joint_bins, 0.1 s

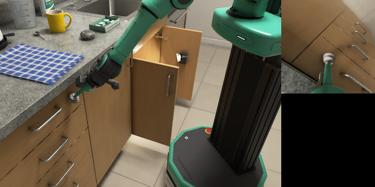R joints -3 73 20 45 -77 33 70, 736 -101 789, 50 -50 -71, 16 86 -48, 40. Torso joints 754. Camera 763 730 1378, -30 -76 -58, -93 36 1

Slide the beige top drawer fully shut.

129 132 125 126 131 128 124 255 128
